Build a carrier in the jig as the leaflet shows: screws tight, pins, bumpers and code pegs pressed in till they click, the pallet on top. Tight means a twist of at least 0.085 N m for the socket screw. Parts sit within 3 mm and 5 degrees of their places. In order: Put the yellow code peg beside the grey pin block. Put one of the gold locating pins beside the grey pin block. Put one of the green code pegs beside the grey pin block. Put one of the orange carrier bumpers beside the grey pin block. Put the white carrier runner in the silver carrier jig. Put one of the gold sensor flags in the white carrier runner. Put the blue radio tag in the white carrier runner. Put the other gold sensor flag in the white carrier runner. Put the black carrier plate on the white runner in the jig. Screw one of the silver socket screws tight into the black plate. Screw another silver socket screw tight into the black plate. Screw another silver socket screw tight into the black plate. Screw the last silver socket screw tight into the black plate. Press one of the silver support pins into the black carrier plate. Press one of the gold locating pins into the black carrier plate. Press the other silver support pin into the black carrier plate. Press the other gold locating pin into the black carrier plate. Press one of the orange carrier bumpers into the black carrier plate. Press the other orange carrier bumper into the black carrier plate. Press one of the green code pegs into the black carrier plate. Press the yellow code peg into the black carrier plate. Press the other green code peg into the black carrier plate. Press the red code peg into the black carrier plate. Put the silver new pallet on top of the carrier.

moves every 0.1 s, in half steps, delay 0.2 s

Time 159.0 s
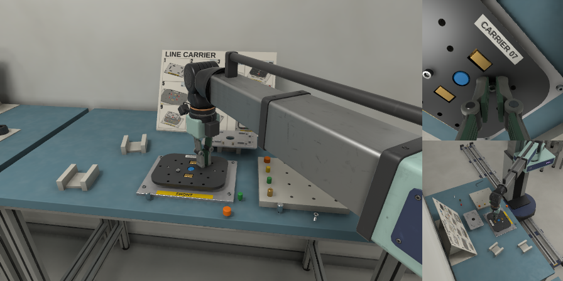C527 R496596407500600500578500563008e507539385

R500500500500644500500
R500500500500646500500
R500500500500646500500
R500500500500646500500
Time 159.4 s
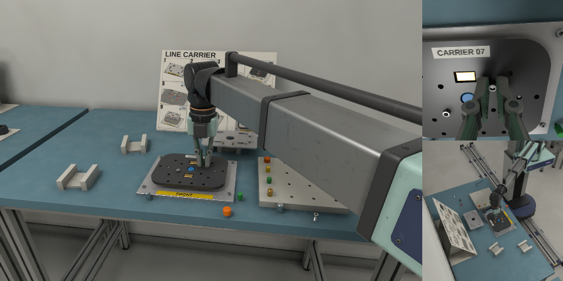C527 R496596407500600500597500475008e507539385

R498500499500646500500
R498500499500644500500
R498500499500644500500
R498500499500644500500
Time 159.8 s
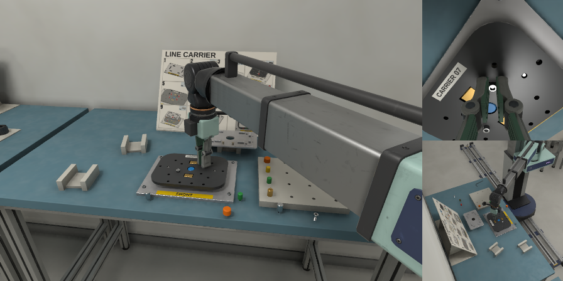C527 R496596407500600500555500416008e507539385

R500500500502646501500
R500500500502646501500
R500500500500638500500
R500500500500598500500
